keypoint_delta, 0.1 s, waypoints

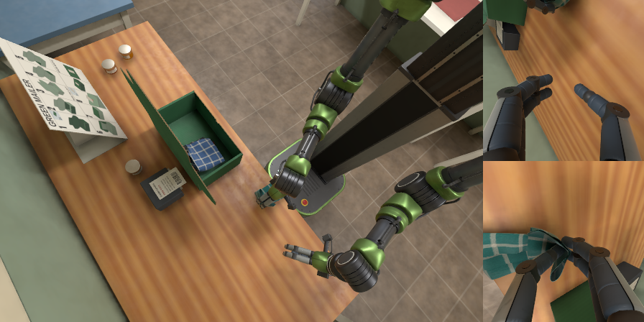R 190 877 132, -38 88 -29, -70 -47 -53, 0, tips 0 -5 147, 12 5 148, -12 5 148. L 269 802 -48, -64 74 21, 71 67 -23, 33, tips 0 25 145, 12 -25 147, -12 -25 147. Base. Camera 934, 11 94 32, 99 -12 0

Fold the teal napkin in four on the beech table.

R501500500501502502495498498t500512494i500489495m500490496 L511513509484483523492485501t500500500i500501500m500501500 B500500500
